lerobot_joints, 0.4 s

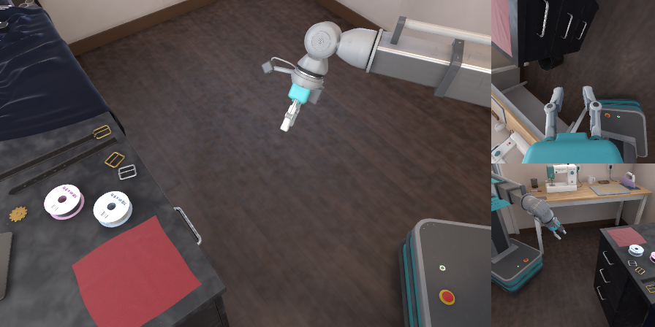R joints 14 110 110 28 -81 2, 782 -84 301, 26 41 -87, -24 -85 -47, 30. Torso joints 539. Camera 773 474 905, 12 -58 -81, -99 -17 -2
{"j1.pos": 13.6, "j2.pos": 110.2, "j3.pos": 110.2, "j4.pos": 28.0, "j5.pos": -80.9, "j6.pos": 1.9, "grip.pos": 43, "t1.pos": 538.7}

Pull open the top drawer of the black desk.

{"j1.pos": 11.0, "j2.pos": 125.9, "j3.pos": 125.9, "j4.pos": 41.4, "j5.pos": -71.9, "j6.pos": 10.4, "grip.pos": 43, "t1.pos": 538.7}
